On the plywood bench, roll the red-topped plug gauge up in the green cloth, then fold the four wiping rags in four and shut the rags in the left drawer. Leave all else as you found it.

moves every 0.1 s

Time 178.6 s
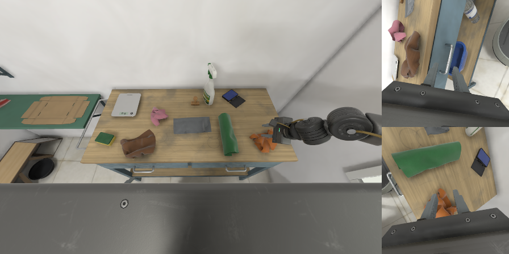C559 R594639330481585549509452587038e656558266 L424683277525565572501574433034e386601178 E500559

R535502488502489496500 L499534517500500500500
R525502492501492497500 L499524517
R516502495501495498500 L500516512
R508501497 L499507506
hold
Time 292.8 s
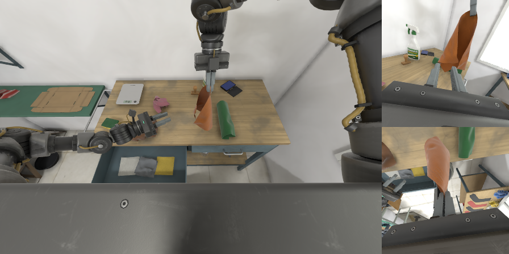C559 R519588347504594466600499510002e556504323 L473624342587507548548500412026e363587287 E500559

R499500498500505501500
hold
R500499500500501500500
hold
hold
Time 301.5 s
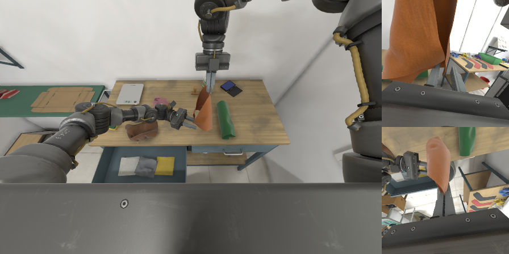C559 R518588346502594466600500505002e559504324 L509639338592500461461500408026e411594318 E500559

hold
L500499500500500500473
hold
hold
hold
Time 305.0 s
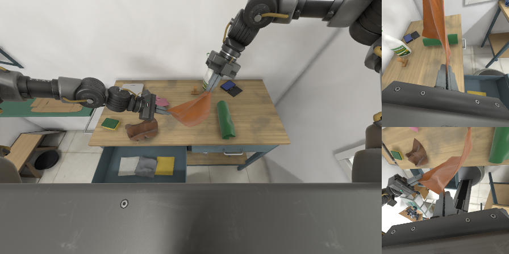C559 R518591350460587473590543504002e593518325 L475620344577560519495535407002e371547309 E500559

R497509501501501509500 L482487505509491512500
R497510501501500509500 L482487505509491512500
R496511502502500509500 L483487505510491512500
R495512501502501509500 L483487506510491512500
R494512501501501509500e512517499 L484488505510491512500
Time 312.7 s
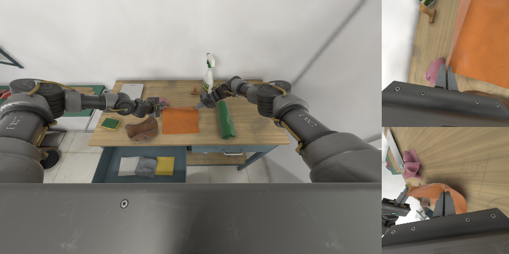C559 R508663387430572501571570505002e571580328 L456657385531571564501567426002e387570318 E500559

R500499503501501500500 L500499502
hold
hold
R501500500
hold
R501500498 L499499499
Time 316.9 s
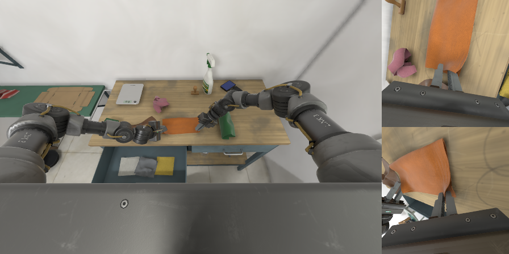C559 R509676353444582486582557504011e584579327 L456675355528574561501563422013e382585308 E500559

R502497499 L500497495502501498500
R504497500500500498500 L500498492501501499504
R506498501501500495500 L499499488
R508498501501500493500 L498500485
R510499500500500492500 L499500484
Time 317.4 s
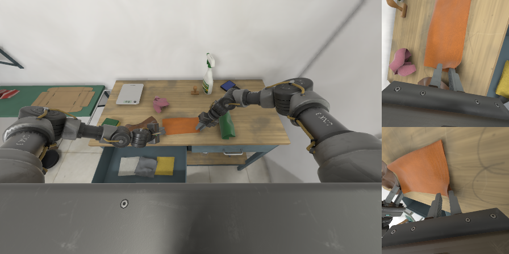C559 R512675353448585487585552505018e585577328 L456675351530573562501564423017e379586305 E500559

R511497500500500491500 L499498483
R510489499501501490500 L500488484499500500500e494494498
R510479500503501490500 L501478486497499501505
R510473500503501491500 L502473490495498501500
R510471500503501492500 L503475492493497501500
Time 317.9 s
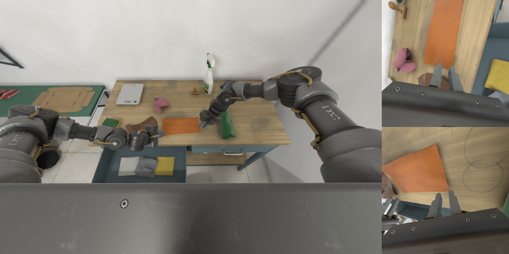C559 R517668353462592490592538505018e585567330 L456668343529575559502562421020e377582305 E500559

R510474500502501494500 L504482497492494500500
R510479501502501496500e505478503 L506488502490490498507
R510484501502501497500e508482500 L508494506489487495500
R509486501502500498500 L508496508488485494500
R508488500501500499500 L508497508487484495500e523487521
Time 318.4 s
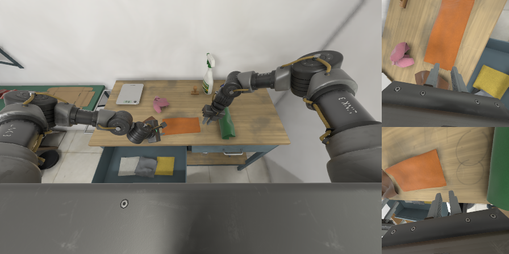C559 R522658353469595495595531505018e589558331 L459662344524583551519547414029e382575312 E500559

R507490500501500499500 L509497508487484495504e524488520
R507492500 L510498508487485495500e522490517
R507492500501500499500 L510499509487484494500e519493513
R507492500 L510498509487484494500
R507493500501500499500 L510499508487485494505
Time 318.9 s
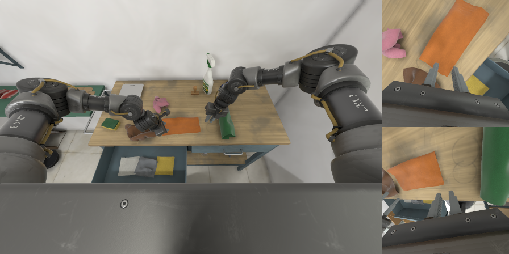C559 R525653354470595497595530505018e592554330 L464661349521590538547525415033e392570320 E500559

R507493500 L511499508487485494500
R507493500501501499500 L511499508488485494500
R507493500 L511499508488485495500
R507492500 L512499508488485495504
R508490501501500499500 L512499508488484495500
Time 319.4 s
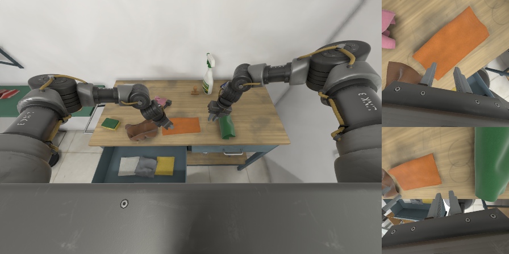C559 R528650354471596498596529504018e596551329 L468661352522595524567504426042e399570323 E500559

R508490500 L512500507489484495500
R508490499501500499500 L511501508493483498500
R509489500501500499500 L511502508496481501505e523501508
R510488500501500499500 L511502508498480503500
R510488500501500499500 L511503509498480503500
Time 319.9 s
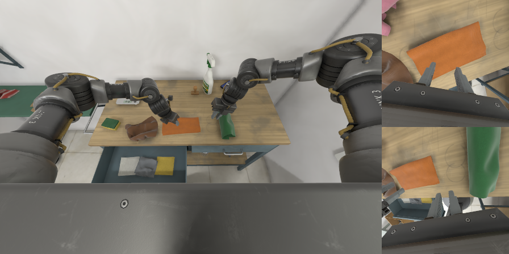C559 R533644354473596500596527505018e600547328 L475661357518597518588492453047e408571327 E500559

R510488500 L511504508498480504500
R509488500501500499500e506487497 L511505508498480504507
R509488500 L512505508498480503500
R509488500501501499500 L511506507499480503500
R509489499 L511506506499482503500
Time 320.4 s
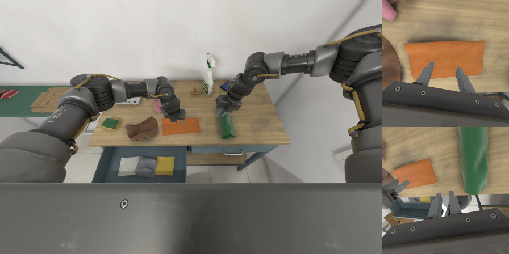C559 R538639354474597501597526505018e603542326 L480664361507598519598496483054e423574329 E500559

R508490500500500499500 L510506505499485503500
R506493500500500499500 L507504504499489502500
R503496500 L504503502499493501500
R501497500 L501501501500496501500
hold
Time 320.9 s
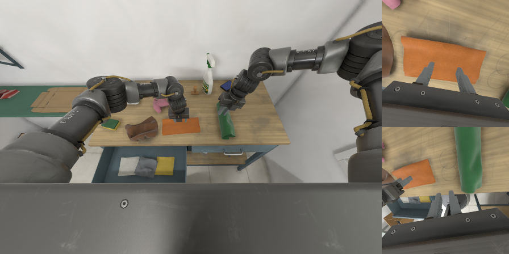C559 R541635354476597502597524505018e605539325 L483666363499598518600500505054e431576329 E500559

L500499500500500500500
hold
hold
hold
L499502500
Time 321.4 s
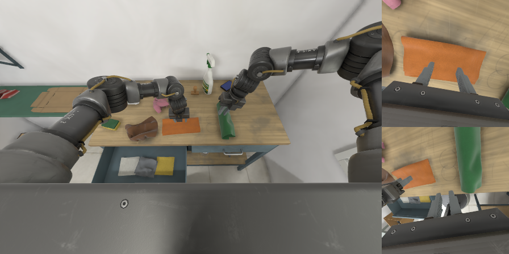C559 R541635354476597502597524505018e605539325 L484666363499598518600500505054e432576329 E500559

L499505500
L500509500500499500500
L500513499
L500517499500499500500
L500520499500499500500
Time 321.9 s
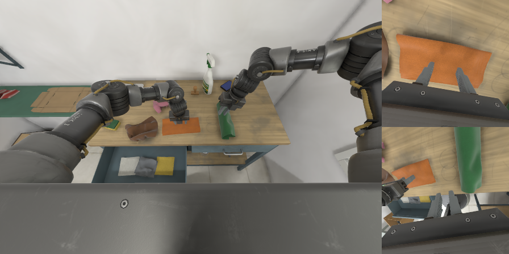C559 R541635354476597502597524505018e605539325 L483672363499598518600500506054e432579328 E500559

L500518499e504509497
L500516498500499500500e505507498
L500510500
L500507500500499500500
hold
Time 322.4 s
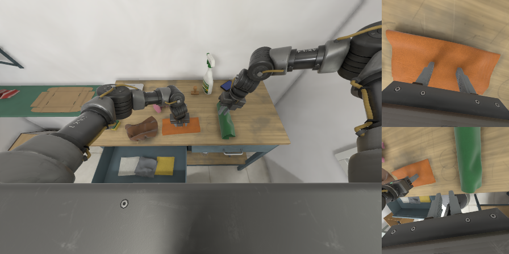C559 R541634354476597502597524505018e605539325 L483678362499598517600500508054e435582327 E500559

hold
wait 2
L500501499
L500503499
L500504500
L500503500
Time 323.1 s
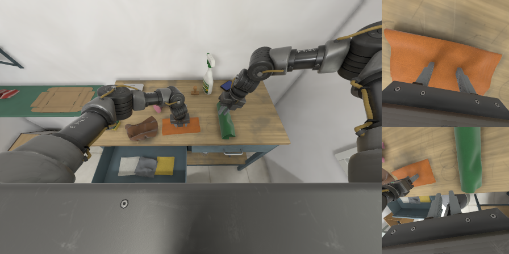C559 R541634354476597502597524505018e605539325 L483679362499598518600500508054e435583327 E500559

L500504500
hold
hold
L500503500500500500496
hold
hold
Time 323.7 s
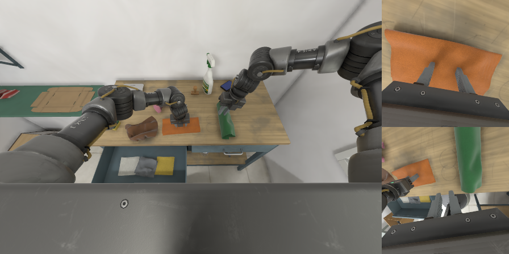C559 R541634354476597502597524505018e605539325 L483679363498598518600500508050e435583327 E500559

hold
L499503500500500500497
hold
L499503499500500500497
hold
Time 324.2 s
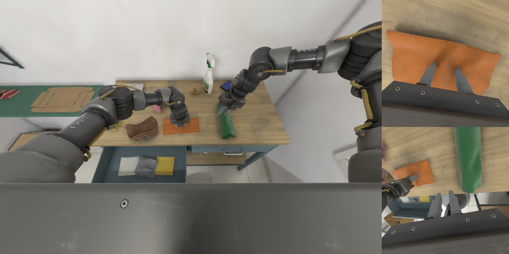C559 R541634354476597502597524505018e605539325 L483679363499598518600500508045e435583327 E500559

L500503499500500500495
hold
L500503500500500500496
hold
L499504500500500500497
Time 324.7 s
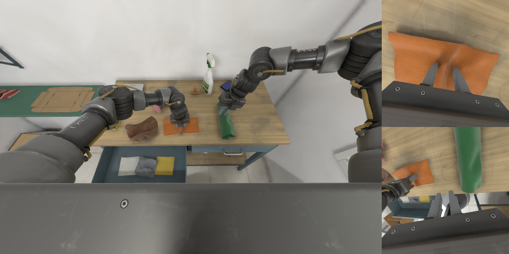C559 R541634354476597502597524505018e605539325 L483679363498598518600500508034e435583327 E500559

hold
L499503499500500500497
hold
L500503499500500500495
hold
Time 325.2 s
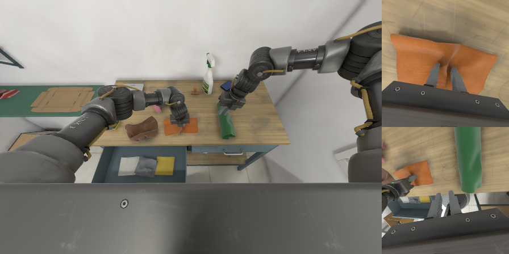C559 R541634354476597502597524505018e605539325 L483679363498598518600500508027e435583327 E500559

L500503499499500500495
hold
L499503500500500500495
hold
L499504500500500500495
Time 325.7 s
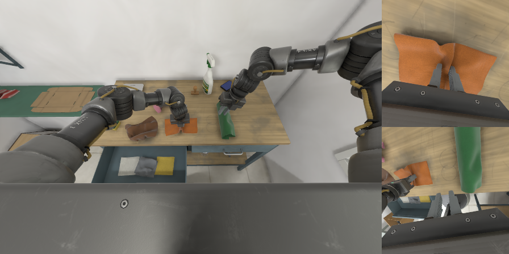C559 R541634354476597502597524505018e605539325 L483679363499598518600500508018e435583327 E500559

hold
L500503499500500500495
hold
L499503500500500500497
hold
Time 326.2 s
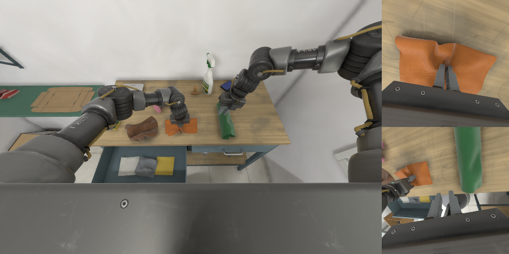C559 R541634354476597502597524505018e605539325 L483679363499598518600500508006e435583327 E500559

hold
hold
hold
L499504499
hold
L499503499
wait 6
L499504500
hold
L499503499
hold
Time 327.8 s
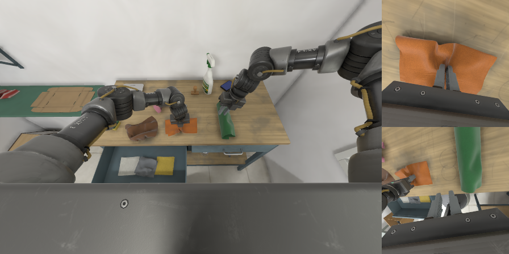C559 R541634354476597502597524505018e605539325 L483679363499598518600500508006e435583327 E500559

hold
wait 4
L499504500
hold
hold
L499503499
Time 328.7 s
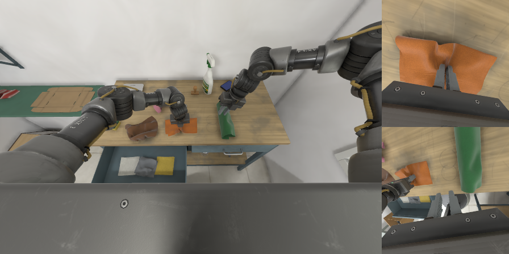C559 R541634354476597502597524505018e605539326 L483679363499598518600500508006e435584327 E500559

hold
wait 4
L499504500
hold
hold
L499503499
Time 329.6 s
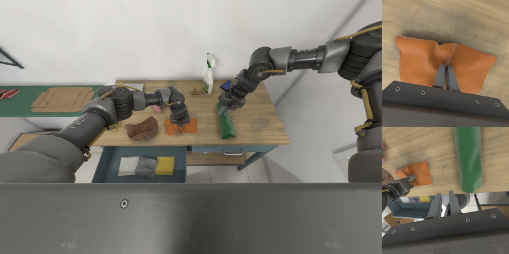C559 R541634354476597502597524505018e605539326 L483679363499598518600500508006e435584327 E500559

hold
hold
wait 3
L499504500
hold
hold
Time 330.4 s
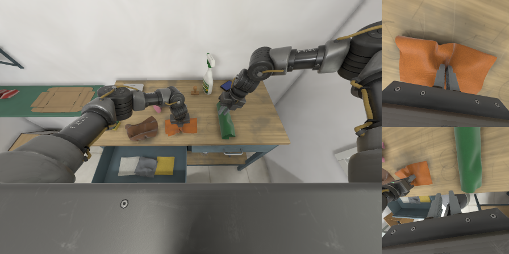C559 R541634354476597502597524505018e605539326 L483679363499598518600500508006e435584327 E500559

L499503499
hold
hold
hold
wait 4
L499504500
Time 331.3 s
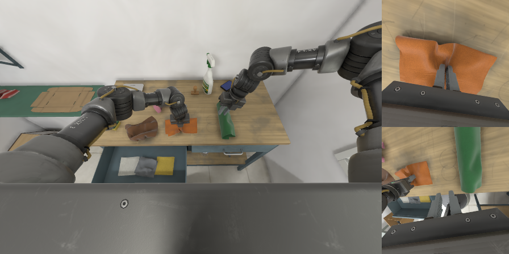C559 R541634354476597502597524505018e605539325 L483679363499598518600500508006e435584327 E500559

hold
L499503499
hold
hold
hold
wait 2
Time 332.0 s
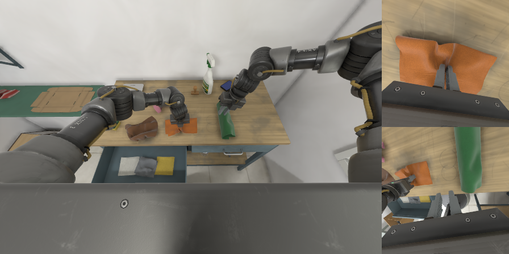C559 R541634354476597502597524505018e605539325 L483679363499598518600500508006e435584327 E500559

L500501500
L499501500
L499501500499500500495
L499501499
hold
hold
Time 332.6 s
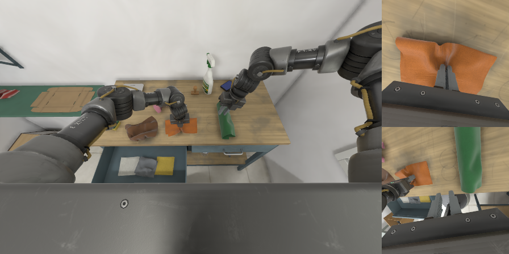C559 R541634354476597502597524505018e605539325 L483678363499598518600500508003e435583327 E500559

hold
hold
L500499500
L500495500500500499500
L500489500
L500484500500501498500
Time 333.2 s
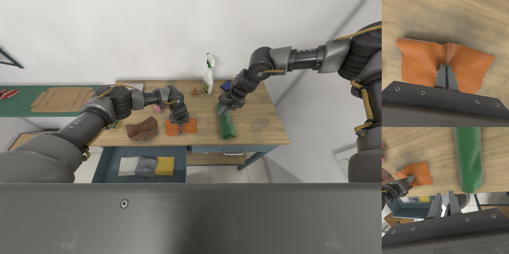C559 R541634354476597502597524505018e605539325 L483677362499598518600499508003e433583327 E500559

L500479499500501498500
L500477499500501498500
L500477500500501498500
L500481500500501498500
L500486501500500498500
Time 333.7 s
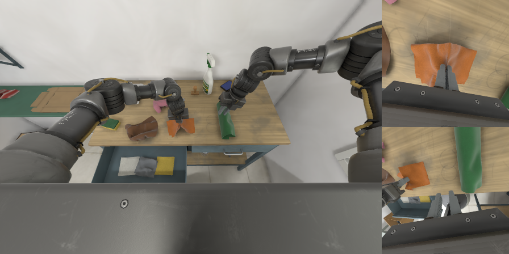C559 R541634354476597502597524505018e605539325 L483666362503598518600495506003e428577329 E500559

L500492500
L500496499
hold
hold
hold
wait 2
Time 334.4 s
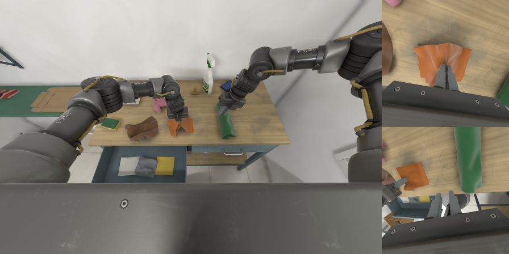C559 R541634354476597502597524505018e605539325 L483664362504598518600495506003e427576329 E500559

L500498500500500499500
L500495499
L499490499500500498500
L499486498500501496500e487492501
L498482497500501495500e483489501
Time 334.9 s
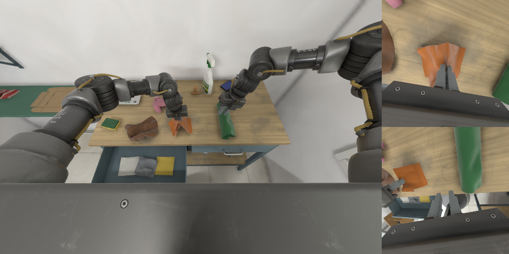C559 R541635354476597502597524505018e605539325 L483659362508598518599491506003e424575329 E500559

L499479496500501494500
L499477496500500494500
L499478497500501494500
L499480497500501495500
L499484497500501496500
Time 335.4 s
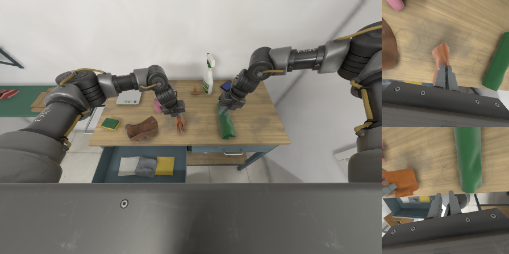C559 R541635354476597502597524505018e605539325 L482650360517597518598482505003e415570329 E500559

L500488498500500497500
L500493499500500498500
L500496500
L500499500
hold
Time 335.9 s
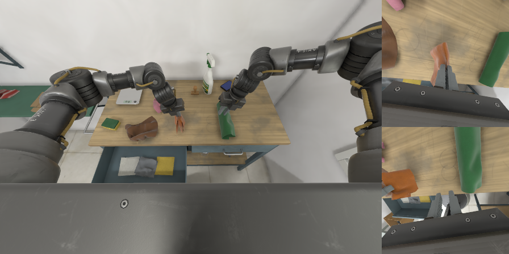C559 R541635354476597502597524505018e605539325 L482646360520596518598479504003e412569328 E500559

hold
hold
hold
hold
hold
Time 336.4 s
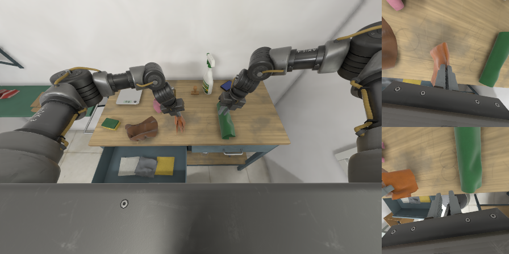C559 R541635354476597502597524505018e605539325 L482647360520596518598479504003e412569328 E500559

hold
hold
hold
L499499495500500499500
L499499490500501497500
L497499481500502495500
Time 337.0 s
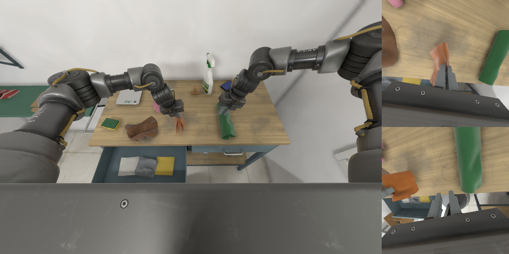C559 R541635354476597502597524505018e605539325 L482646358521596518597478504003e411569328 E500559

L495500474500503493500
L494500466500504492500e469509487
L493500461500504492500e468509485
L493500459499504493500
L492500458499503494500
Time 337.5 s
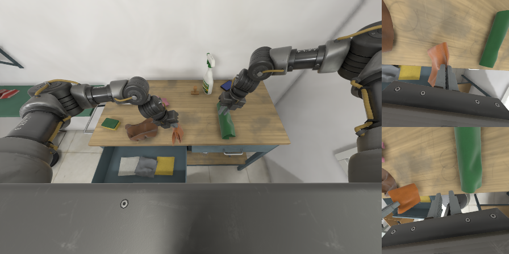C559 R541634354476597502597524505018e605539325 L479646339535592517594465498003e396574321 E500559

L492501459499502496500
L492502459499501497500
L492503458499501497500
L491504459499501497500
L491506461
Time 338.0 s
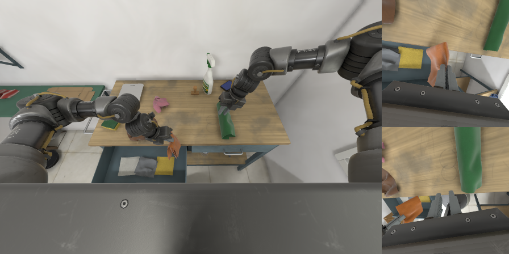C559 R541634354476597502597524505018e605539325 L475647319540590515592460496003e387579314 E500559

L492509465499501498500e489510487
L494518472499500499500
L496527478
L497534484499500500500
L497537489499499500500
